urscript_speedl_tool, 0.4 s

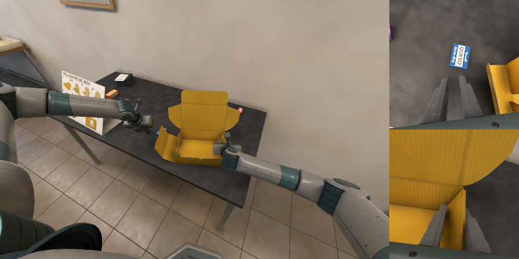R 161 667 556, 5 55 83, 100 1 -7, 31. L -243 631 587, 16 92 37, 99 -14 -8, 21. Base. Head 15 46. Camera 713, 0 72 70, 100 0 0

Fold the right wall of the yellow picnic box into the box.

speedl(in_tool([0.000, -0.001, 0.000, -0.01, 0.00, 0.00]), a=5) # right
rq_move(215) # right
speedl(in_tool([0.000, 0.000, 0.000, 0.00, 0.00, 0.00]), a=5) # left
rq_move(213) # left
set_base([0.000, 0.000, 0.000])
set_head([0.00, 0.00])
